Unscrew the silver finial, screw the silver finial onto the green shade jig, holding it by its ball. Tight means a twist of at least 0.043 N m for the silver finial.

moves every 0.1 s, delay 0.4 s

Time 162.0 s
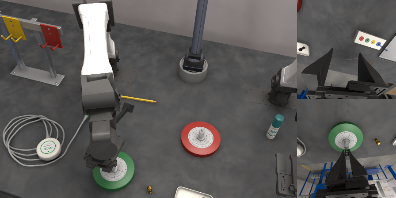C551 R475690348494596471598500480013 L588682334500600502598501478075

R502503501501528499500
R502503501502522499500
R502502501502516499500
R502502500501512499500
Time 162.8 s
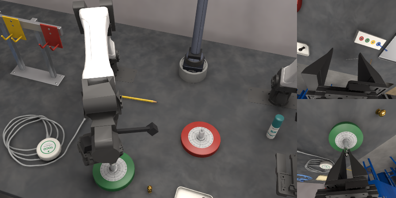C551 R476691349478596484549497413013 L588682334500600502598501478075

R500502500501511500500
R500502500500511500500
R500502499500511500500
R500502500501511500500
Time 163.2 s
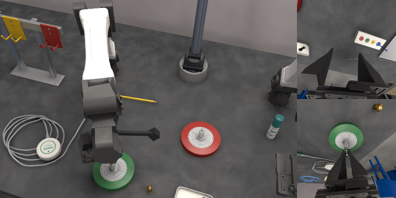C551 R476691349477596488537497407013 L588682334500600502598501478075

R499502500501513500500
R499502499501520499500
R498502499501525499500
R498502499501520499500
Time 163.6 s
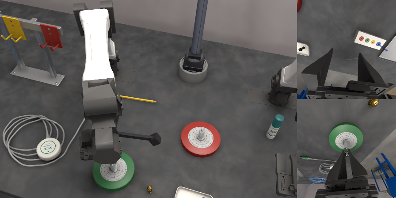C551 R476691349476597491524496403013 L588682334500600502598501478075

hold
hold
R496502499501503501512
R497502499501499501500
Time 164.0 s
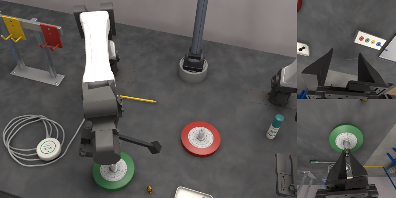C551 R476691349477597497501497400013 L588682334500600502598501478075

R497501500500478502500
R498500501499454503500
R496499502499439504500
R494496501498435504500
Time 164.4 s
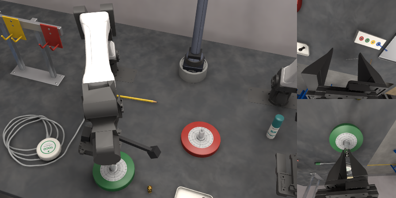C551 R476691349477597498494497400015 L588682334500600502598501478075

R496495500498434503500
R497495499498435503500
R497496498498436503500
R497497498498440503493
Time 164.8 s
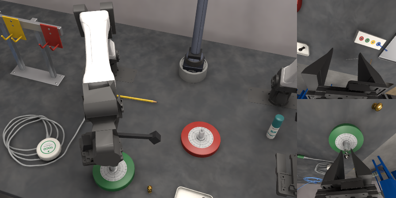C551 R476692349478597487544498410025 L588682334500600502598501478075

R498497499499460502500
R499497500499482501492
R499496500
R499496500499499499496
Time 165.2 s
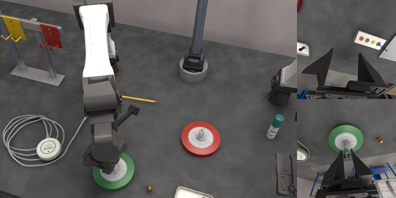C551 R475691349493596472598501478025 L588682334500600502598501478075

hold
hold
hold
R502492500498511499500
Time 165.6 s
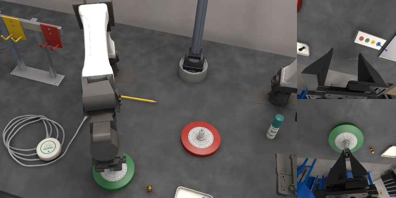C551 R474691348501596471599503514013 L588682334500600502598501478075

R504489500498524498500
R503491500498532498500
R502493501499532498500
R502494501500525498500
R502494501500517499500
R502494501500513499500
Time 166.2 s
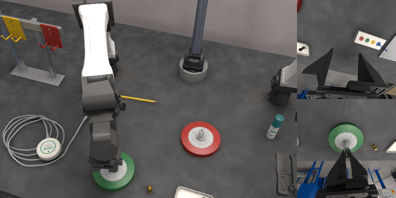C551 R475691348497596471600501494013 L588682334500600502598501478075

R502494501500512499500
R502494500500512499500
R502494500500512499500
R502494500500512499500
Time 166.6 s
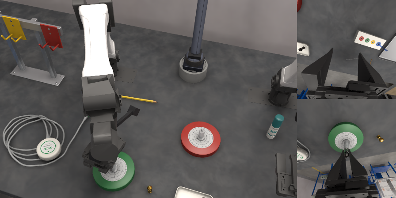C551 R475691349490596472593500464013 L588682334500600502598501478075

R502494500499512499500
R502494500499512499500
R502494500499512499500
R502494500500512499500
